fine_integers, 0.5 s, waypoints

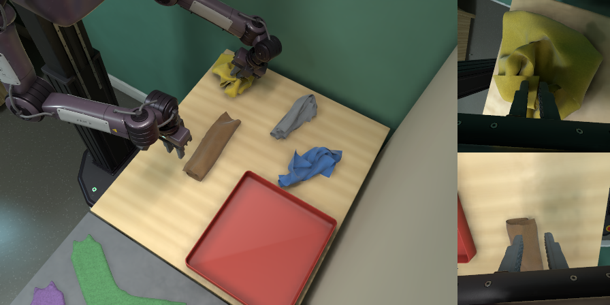R 385 -98 932, 9 0 -100, -100 0 -9, 30. L 345 308 838, -50 -3 -87, 83 28 -49, 14. Base. Camera 799 -510 1957, -24 42 -88, 85 53 2
38516,-9833,93186,-21695,21800,-975,2972,34497,30760,83839,-16169,-21674,4683,1397,0,0,0

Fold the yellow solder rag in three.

38504,-9839,93192,-21692,21798,-972,2972,34147,30810,83407,-16227,-21708,4751,1396,-11,-8,1
